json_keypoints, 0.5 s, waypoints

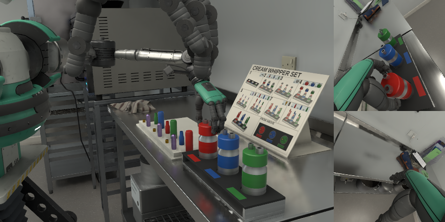R 339 -403 398, -1 0 -100, 98 -19 -1, 96, tips 15 -12 123, 21 106 124, 4 106 125, -13 107 122, -28 104 102. L 520 236 136, -1 1 -100, -47 88 1, 63, tips 15 -8 125, 24 -85 125, 7 -86 125, -10 -41 62, -21 -39 57. Base. Camera 351 -692 426, 5 97 -25, 100 -6 -3
{"right": {"points": [339.5, -402.6, 517.9, 281.7, -391.9, 398.3, 395.6, -414.0, 397.5], "thumb": [15.0, -12.0, 123.1], "index": [21.1, 105.6, 124.2], "middle": [4.0, 106.3, 125.3], "ring": [-12.5, 106.7, 121.6], "little": [-28.1, 104.4, 102.2]}, "left": {"points": [521.2, 235.6, 255.7, 500.2, 272.9, 136.1, 539.3, 199.9, 135.2], "thumb": [15.0, -7.7, 124.6], "index": [24.0, -85.4, 125.4], "middle": [6.7, -85.6, 125.3], "ring": [-9.8, -40.5, 61.7], "little": [-21.5, -39.3, 57.1]}, "base": [0.0, 0.0, 0.000]}

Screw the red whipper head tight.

{"right": {"points": [340.0, -403.4, 517.3, 282.1, -392.7, 397.7, 396.0, -414.8, 397.0]}, "left": {"points": [520.4, 235.2, 255.7, 479.3, 242.4, 135.9, 560.4, 227.6, 135.6], "thumb": [15.1, -8.6, 124.5], "index": [23.9, -85.3, 125.4], "middle": [6.7, -85.9, 125.5], "ring": [-9.8, -39.5, 65.6], "little": [-20.8, -38.8, 59.2]}, "base": [-0.4, -0.4, 0.000]}
